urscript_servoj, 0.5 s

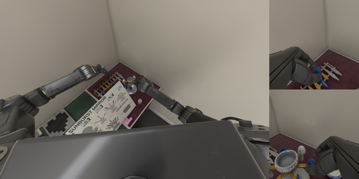R joints 19 20 -49 93 -11 -59 105, 544 -62 159, 33 46 -83, 81 -58 1, 13, tips 13 21 105, 13 57 105, 6 37 55, -8 35 50, -18 34 45. L joints 50 49 -71 102 26 -51 98, 578 171 254, 19 -45 -87, -92 -39 0, 7, tips 13 -26 105, 13 -54 105, 5 -37 56, -8 -35 50, -18 -34 45. Torso joints 909. Base. Head -5 61. Camera 119 -4 781, 48 -4 -88, -9 -100 0
servoj([0.3403, 0.3547, -0.8505, 1.6239, -0.1932, -1.0251, 1.8253]) # right
rq_move(213) # right
set_thumb([0.013, 0.021, 0.105]) # right
set_index([0.013, 0.057, 0.105]) # right
set_middle([0.006, 0.037, 0.055]) # right
set_ring([-0.008, 0.035, 0.050]) # right
set_little([-0.018, 0.034, 0.045]) # right
servoj([0.8711, 0.8607, -1.2450, 1.7775, 0.4570, -0.8871, 1.7134]) # left
rq_move(234) # left
set_thumb([0.013, -0.026, 0.105]) # left
set_index([0.013, -0.054, 0.105]) # left
set_middle([0.005, -0.037, 0.056]) # left
set_ring([-0.008, -0.035, 0.050]) # left
set_little([-0.018, -0.034, 0.045]) # left
set_torso([0.909])
set_base([0.000, 0.000, 0.0000])
set_head([-0.0863, 1.0636])

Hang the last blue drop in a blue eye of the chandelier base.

servoj([0.0976, 0.5218, -0.8445, 1.8896, -0.3117, -1.0391, 1.9268]) # right
rq_move(148) # right
set_thumb([0.013, 0.007, 0.105]) # right
set_index([0.013, 0.071, 0.106]) # right
set_middle([0.006, 0.037, 0.061]) # right
set_ring([-0.008, 0.033, 0.054]) # right
set_little([-0.018, 0.033, 0.049]) # right
servoj([1.0431, 0.5404, -1.3979, 1.4483, 0.7761, -0.6676, 1.2478]) # left
rq_move(255) # left
set_thumb([0.014, -0.035, 0.102]) # left
set_index([0.014, -0.046, 0.103]) # left
set_middle([0.005, -0.038, 0.054]) # left
set_ring([-0.008, -0.035, 0.049]) # left
set_little([-0.018, -0.034, 0.044]) # left
set_base([0.000, 0.000, -0.0002])
